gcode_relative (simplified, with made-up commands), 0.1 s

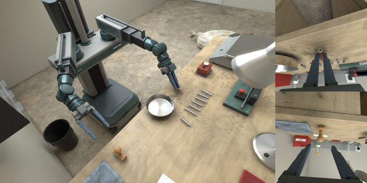R 672 -418 883, 91 0 -41, 0 100 0, 62. L 757 62 807, 66 -17 -73, 24 97 -1, 11. Camera 1038 -507 1459, -50 46 -74, 74 66 -9

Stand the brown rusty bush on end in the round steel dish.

T1 G91 G1 X4.4 Y0.1 Z0.1
T2 G91 G1 X1.8 Y-5.6 Z8.6 A-1.7 B-2.3 C-2.0 S0.4
